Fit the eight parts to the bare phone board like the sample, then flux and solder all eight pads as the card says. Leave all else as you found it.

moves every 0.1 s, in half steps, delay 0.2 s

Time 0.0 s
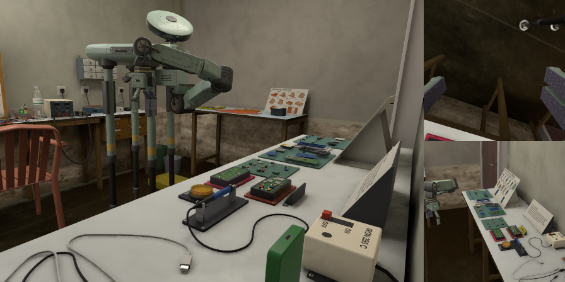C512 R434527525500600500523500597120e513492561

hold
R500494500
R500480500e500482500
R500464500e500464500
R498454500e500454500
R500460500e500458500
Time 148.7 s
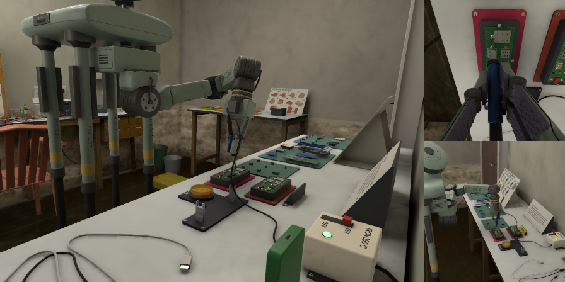C512 R518544455484597480580500440014e506500555

hold
R500490500
R500480498
R504480485
R508492472
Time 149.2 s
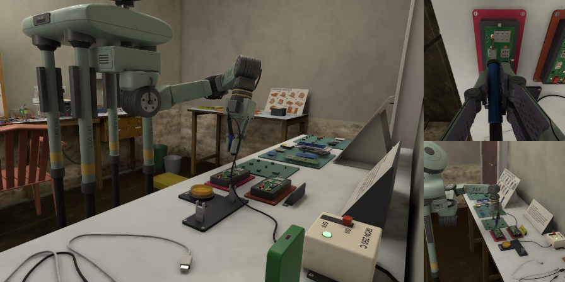C512 R518543455484597480580500440014e506499554

R508500464
R507502467
R505506479
R503514491
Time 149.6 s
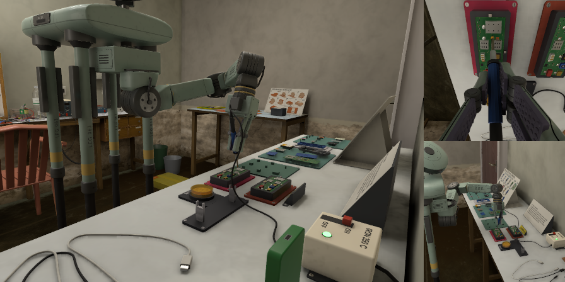C512 R519542450484597480580501440014e509498550

R500516500
R500512500e501516506
R500508500
R500504500
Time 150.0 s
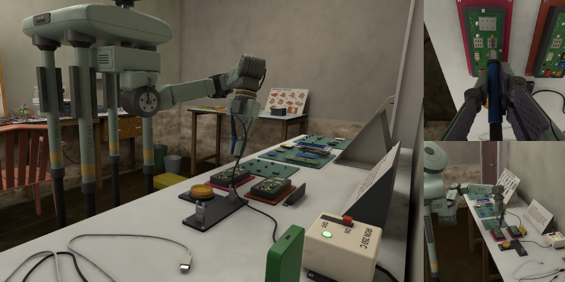C512 R519544448484597480580500440014e511498548

hold
hold
hold
hold
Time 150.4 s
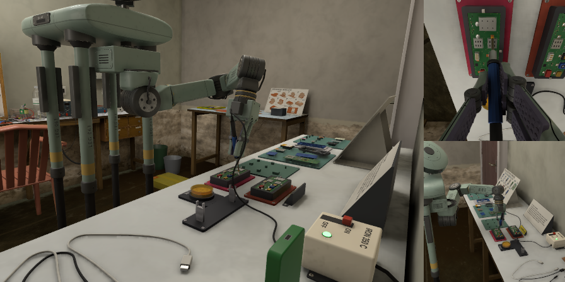C512 R519544448484597480580500440013e511499548

hold
hold
hold
hold
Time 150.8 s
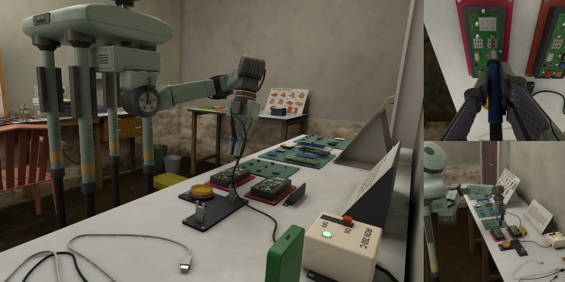C512 R519544448484597480580500440013e511500548

hold
hold
hold
R500488500
R495474495
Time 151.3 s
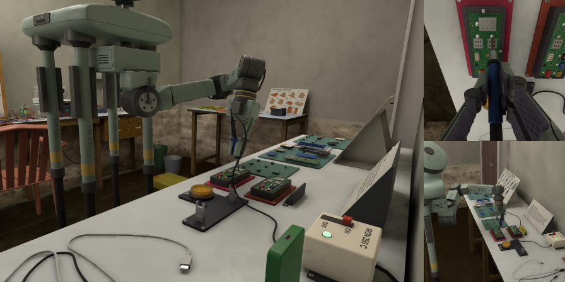C512 R519544448484597480580500440013e511500548

R479470473
R457480448
R439492425
R429496412
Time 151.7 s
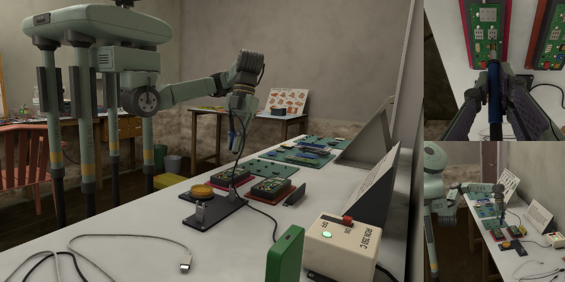C512 R515540443484597480580500440014e513495543

R422498405e536476409
R424500405
R431506414
R437512423
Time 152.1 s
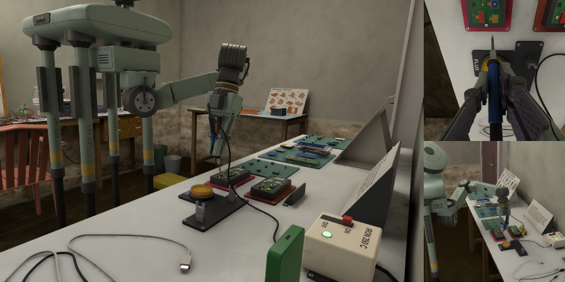C512 R502539426485597480580501440014e519490530

R460524450
R485532480
R497528496
R500518500
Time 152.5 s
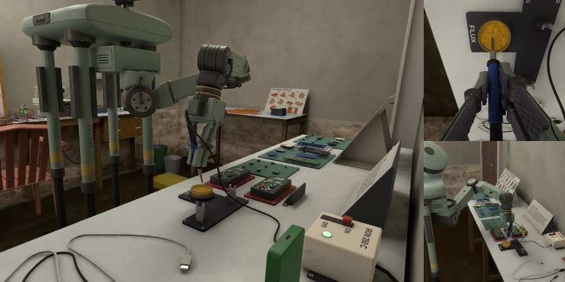C512 R492544412484597480580501440013e523487512

hold
hold
R502492502
R503478504e499498504
